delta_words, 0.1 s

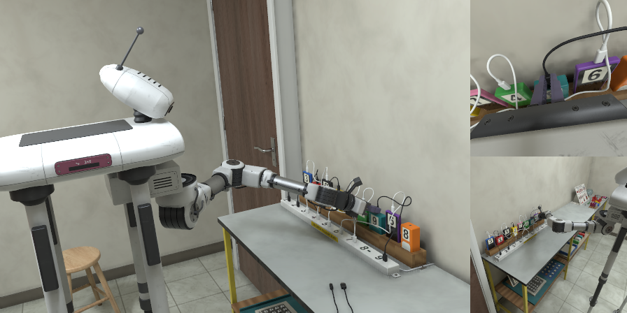R 453 686 1649, 85 43 31, 35 -1 -94, 9. Base. Camera 822, -2 26 97, 100 10 0

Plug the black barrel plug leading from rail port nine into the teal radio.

R up 1 tipaway 0 open 14 B500500500
